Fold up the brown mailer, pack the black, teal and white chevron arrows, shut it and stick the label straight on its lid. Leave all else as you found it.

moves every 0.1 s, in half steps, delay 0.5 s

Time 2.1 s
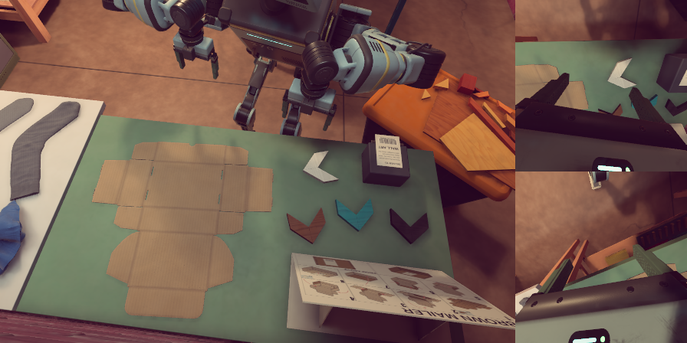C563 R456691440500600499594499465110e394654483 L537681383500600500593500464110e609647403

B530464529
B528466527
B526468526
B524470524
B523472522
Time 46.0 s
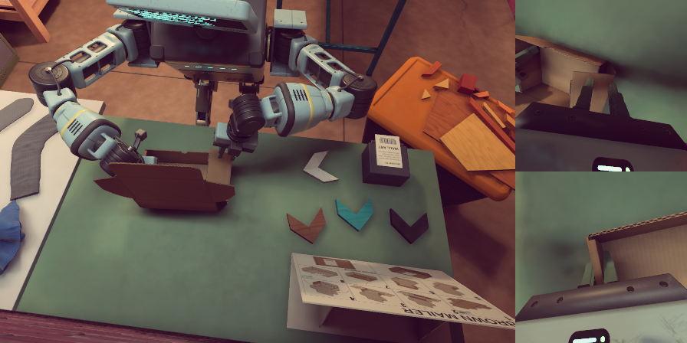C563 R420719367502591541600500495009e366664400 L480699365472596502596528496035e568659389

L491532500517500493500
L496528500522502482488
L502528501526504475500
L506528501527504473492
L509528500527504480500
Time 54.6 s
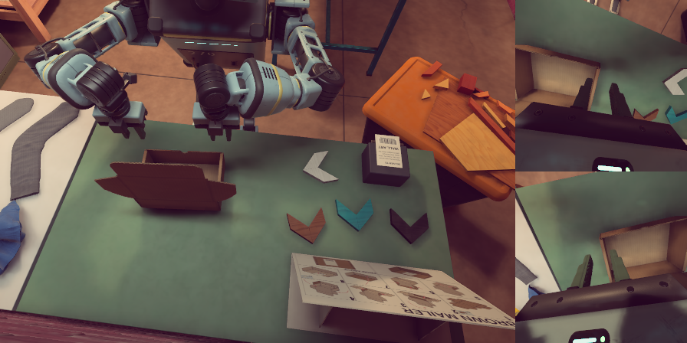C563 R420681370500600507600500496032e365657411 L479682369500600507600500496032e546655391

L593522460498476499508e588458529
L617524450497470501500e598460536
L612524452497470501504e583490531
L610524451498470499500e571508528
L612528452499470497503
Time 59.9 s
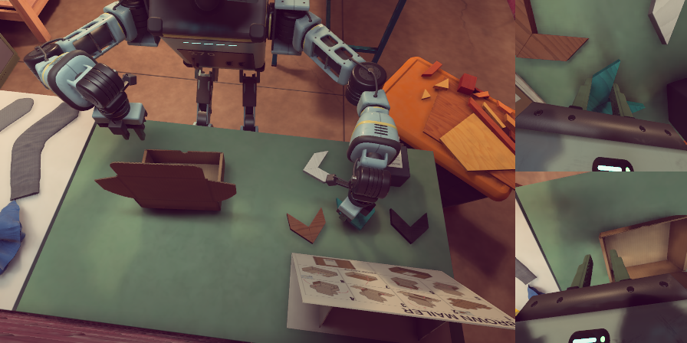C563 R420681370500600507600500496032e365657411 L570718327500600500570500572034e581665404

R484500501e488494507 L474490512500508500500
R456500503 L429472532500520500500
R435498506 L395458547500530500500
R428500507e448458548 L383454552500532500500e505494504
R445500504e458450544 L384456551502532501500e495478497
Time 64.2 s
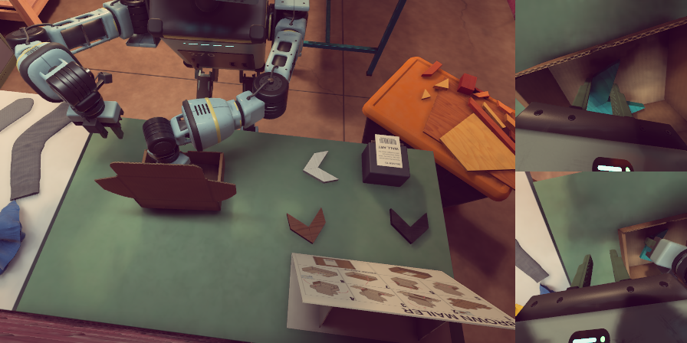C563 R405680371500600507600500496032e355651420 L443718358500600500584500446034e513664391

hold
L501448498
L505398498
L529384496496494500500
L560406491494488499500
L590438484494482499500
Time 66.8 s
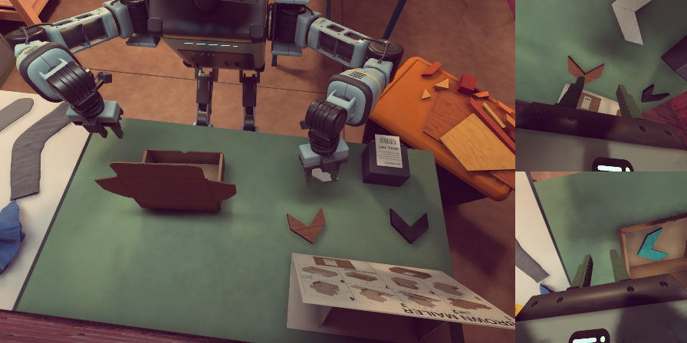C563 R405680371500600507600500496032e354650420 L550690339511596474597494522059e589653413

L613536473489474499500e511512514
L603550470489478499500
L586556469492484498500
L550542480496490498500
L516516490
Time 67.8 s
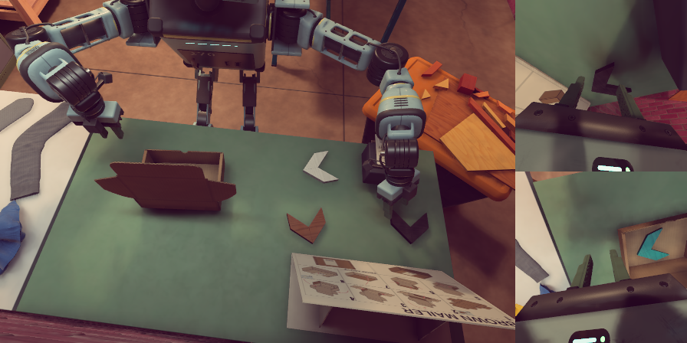C563 R405680371500600507600500496032e354650420 L603710326525591467581500559059e599663421

L503502499
L516516486
L528532474500498500500
L529548472
L521552475
L512540484
L507524490
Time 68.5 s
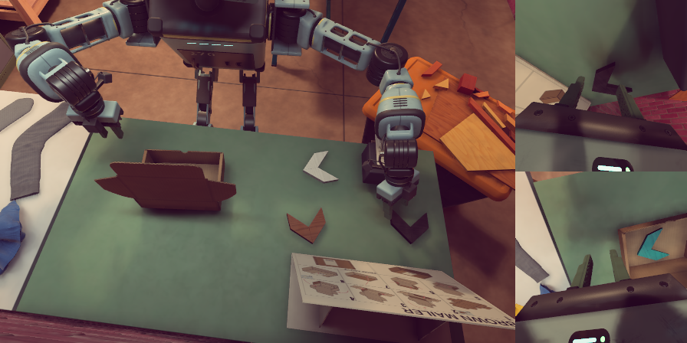C563 R405680371500600507600500496032e354650420 L603709325525591466581500559059e599663421

L504510495
hold
hold
L499500502500500500467
hold
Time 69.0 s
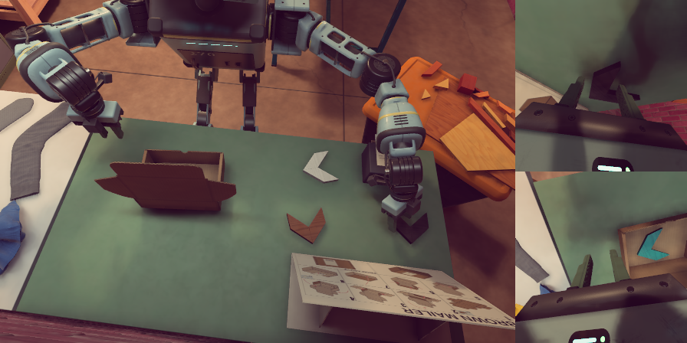C563 R405680371500600507600500496032e354650420 L609721319525591467580500560059e594668415

L500500500
hold
hold
hold
L500496500
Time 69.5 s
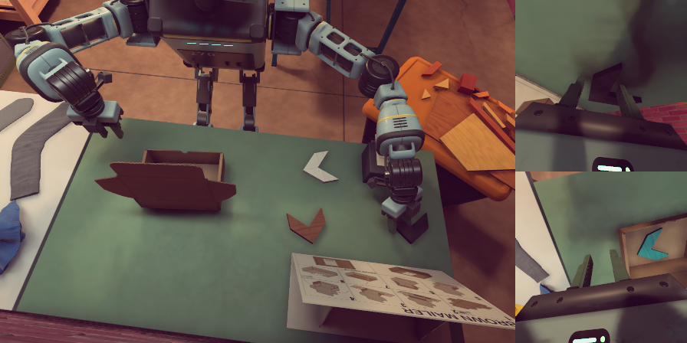C563 R405680371500600507600500496032e354650420 L609722318525591466580500560056e593668414

L500482500
L500464500
L500446500
L500438500
L500458500
L500484500
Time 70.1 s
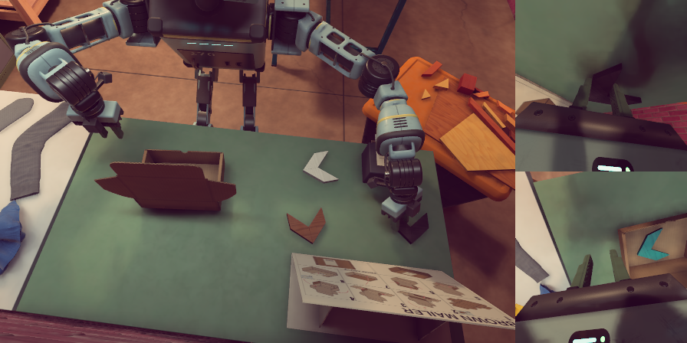C563 R405680371500600507600500496032e354650420 L609722318525591466580500560034e593668414

hold
hold
L456488517500506500500
L411474532500514500500
L389466542500516500500e528482534
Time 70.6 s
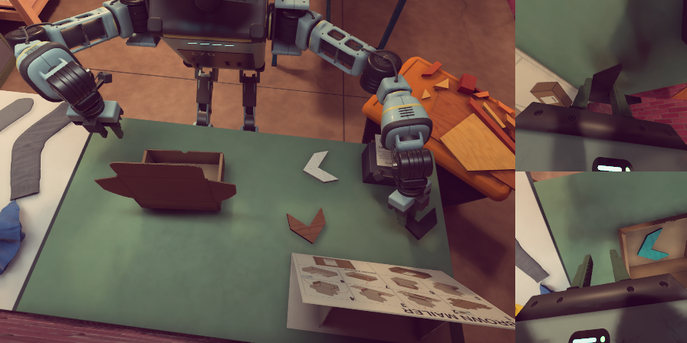C563 R405680371500600507600500496032e354650420 L609710318525591466580500560034e593664414

L383466543499518502500e516480526
L382466543502518501500
L382468545502518501500
L379468543502518501500
L379472543502518501500
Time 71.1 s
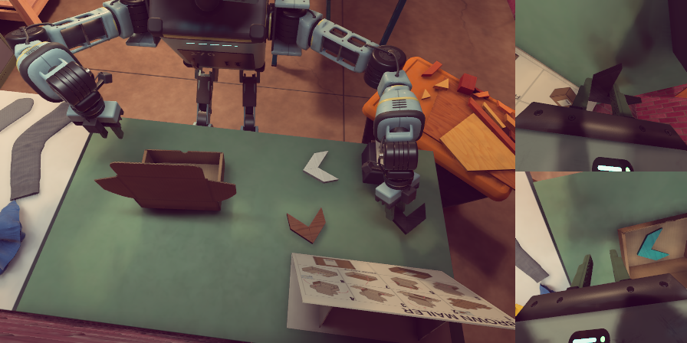C563 R405680371500600507600500496032e354650420 L597706323523590464584500554034e596663418

L377480543502518501500
L377488543499520502500e479486479
L373492541499520502500e473482473
L374494539502520501500e464484465
L377494538502520501500e457482461
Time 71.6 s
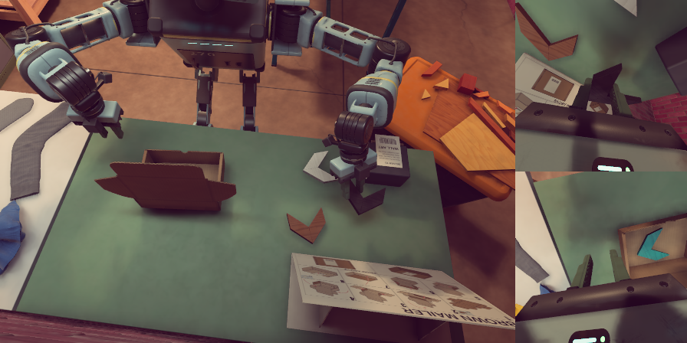C563 R405680371500600507600500496032e354650420 L566697335517590461592500540034e598659421

L377496538500518500500
L378496541500518500500
L376494540500520500500
L376496540500520500500
L374494539500520500500e418478458
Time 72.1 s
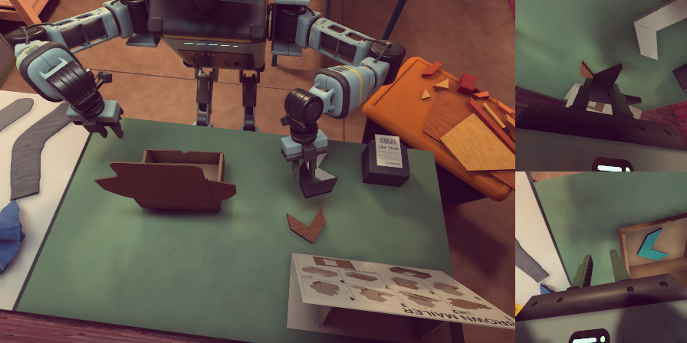C563 R405680371500600507600500496032e355650420 L533694346510591459597500523034e592655415

L379496539502518501500
L376494540501518503500
L377496538499520502500
L376498531500520500500
L378508509500522500500
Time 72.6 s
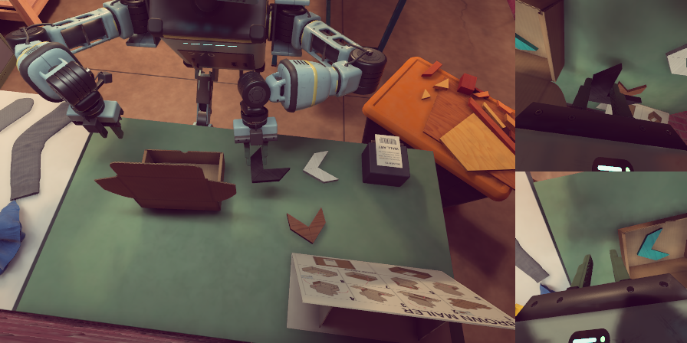C563 R405680371500600507600500496032e355651420 L500693357503591458600499505034e575651402

L377518483499524502500
L387528458499524502500e407516490
L394534444500522500500
L428524456498516499500
L471512477497506501500
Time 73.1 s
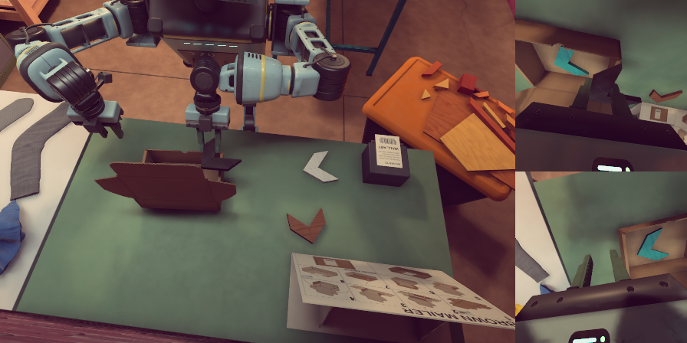C563 R405680371500600507600500496032e355651420 L466692367495591458599500488034e550647393

L497500492
L504500497
hold
hold
L500534500
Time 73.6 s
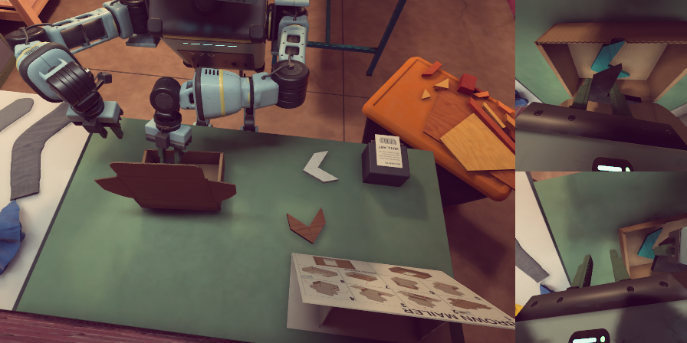C563 R405680371500600507600500496032e355650420 L441698358488591460595499470034e525651391

L502568501500502500500
L500586500
L501578498
L500556500
L500530500500500500514
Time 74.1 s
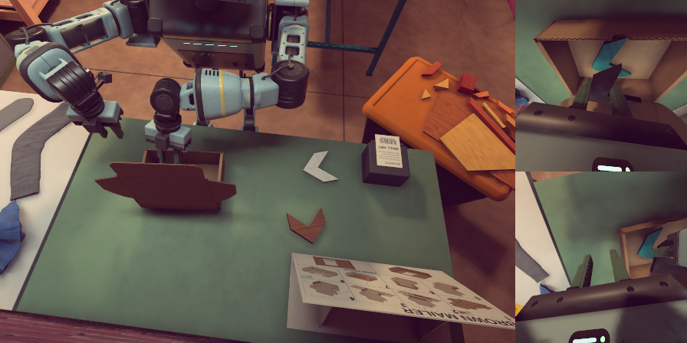C563 R405680371500600507600500496032e354650420 L441699357487590459596500470034e525652391

L502512501
hold
L500500500
hold
hold
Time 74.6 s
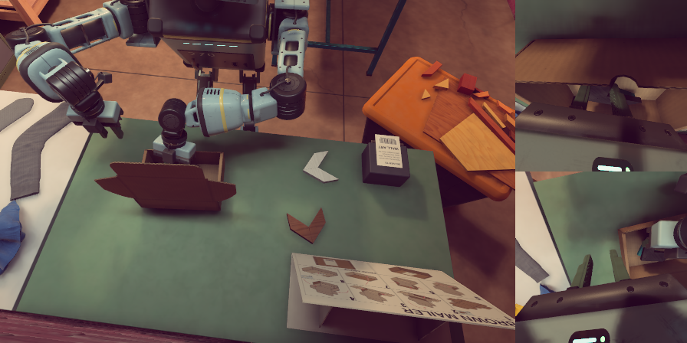C563 R405680371500600507600500496032e354651420 L441718357487591460595500470034e525661390

L502444501500498500500
L510392503501492503500
L547390509503468508500
L586422515506442512505
L612454517508424515500
L622474519509416518500
L627484522509412518500
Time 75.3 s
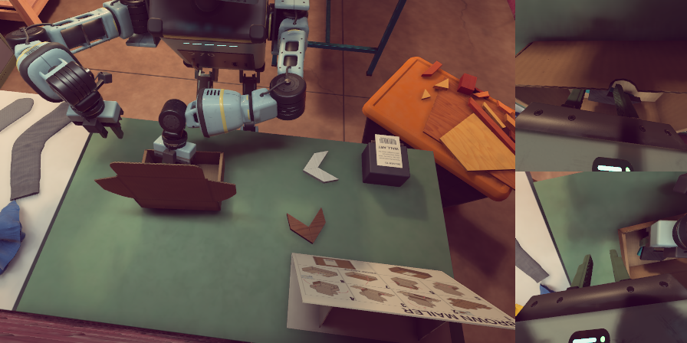C563 R405680371500600507600500496032e354651420 L441714357487591460595500470048e525660390

L626484524509412518505e591492518
L627484522510412516500e591490524
L627484522510410516500
L629486523509410518500
L629486523509412518504e597494547
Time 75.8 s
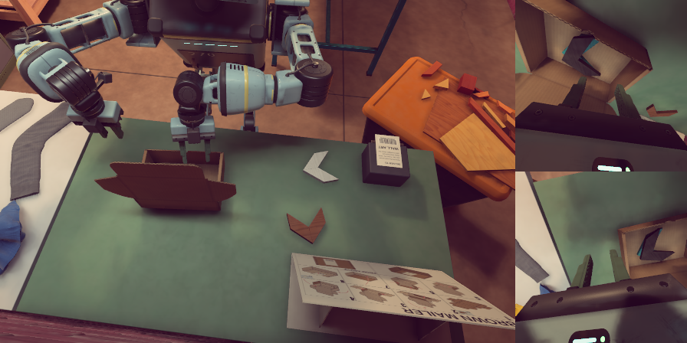C563 R405680371500600507600500496032e354651420 L463695361498592461597512522053e541650391

L625494523511412519500e595500553
L618506522509412518500e587512554
L615522520510412516500e587526558
L613536519510412516500e583534563
L609544518510414516500e578534569
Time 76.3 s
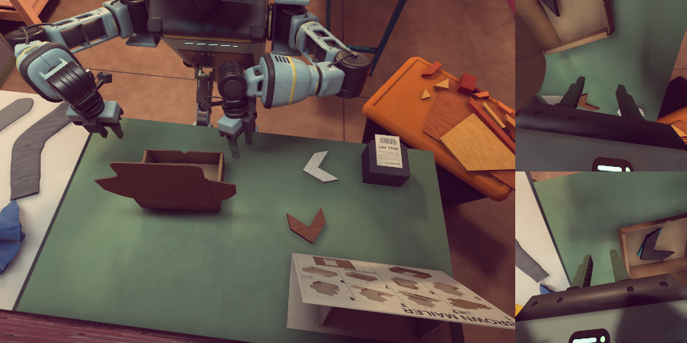C563 R405680371500600507600500496032e354650420 L497690366511596472547520586058e566649398

L608550517509416518500
L597564516508424515500
L578572513506436512500
L545552508504464506500
L514520503502488501500
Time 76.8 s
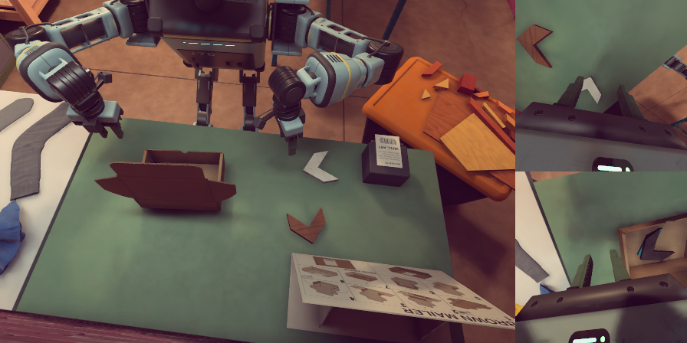C563 R405680371500600507600500496032e354650420 L529693372510599490466512593062e591653414

hold
L498500499
hold
hold
L505522498
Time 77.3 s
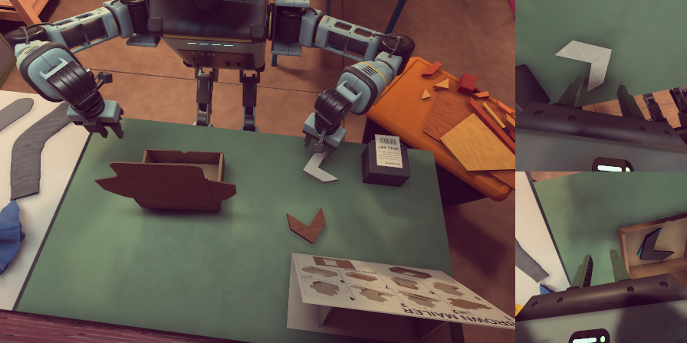C563 R405680371500600507600500496032e354650420 L551709375499600500418499557062e605663431

L511544496
L510554498
L503552499
L500540500
L500526500
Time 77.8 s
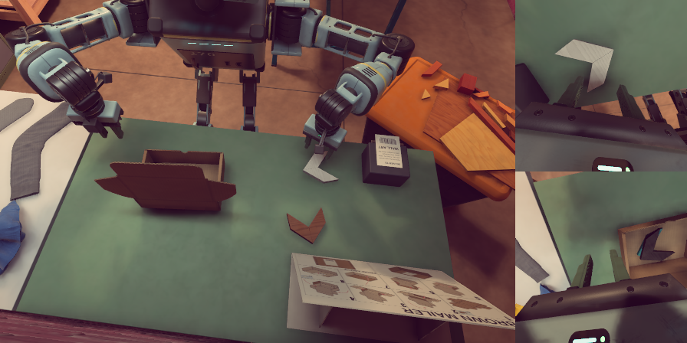C563 R405680371500600507600500496032e354650420 L551709375500600501417500556062e605663431

L500512500
hold
hold
L500500500500500500464
hold
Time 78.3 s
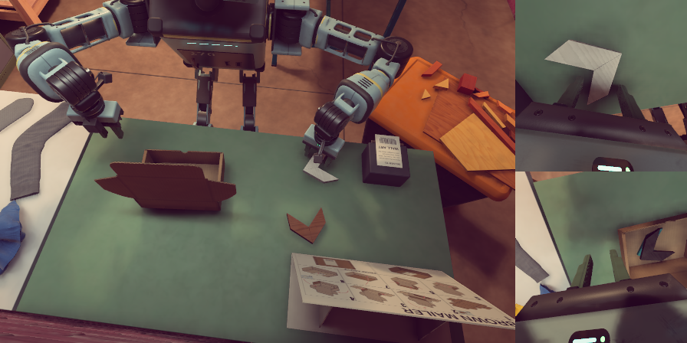C563 R405680371500600507600500496032e354650420 L553721375500600501417500556062e606667431

hold
hold
hold
hold
L500490500
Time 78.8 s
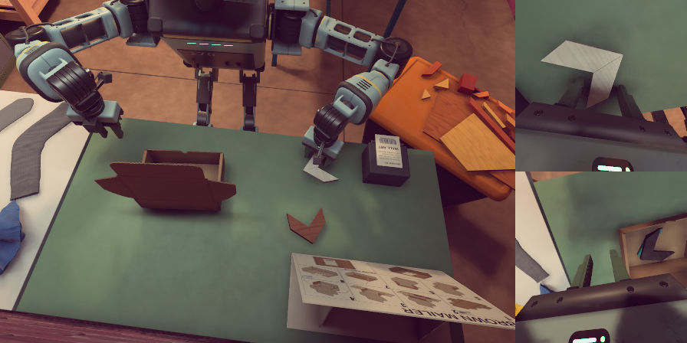C563 R405680371500600507600500496032e354650420 L553723375500600500417500556052e606667431

L500474500
L500454500e500482500
L498436499e500476500
L500444500e501480498
L500472500
hold
